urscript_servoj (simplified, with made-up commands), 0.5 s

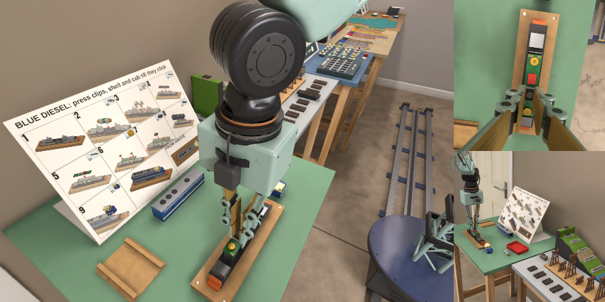R joints 40 59 73 0 48 -40, 769 -610 86, 0 0 -100, 0 100 0, 14. Torso joints 248. Camera 1024 -483 505, -66 -42 -62, -54 84 1
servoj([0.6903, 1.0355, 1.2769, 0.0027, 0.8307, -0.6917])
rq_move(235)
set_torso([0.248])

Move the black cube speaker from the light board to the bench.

servoj([0.6915, 1.0252, 1.2591, 0.0019, 0.8580, -0.6923])
rq_move(242)
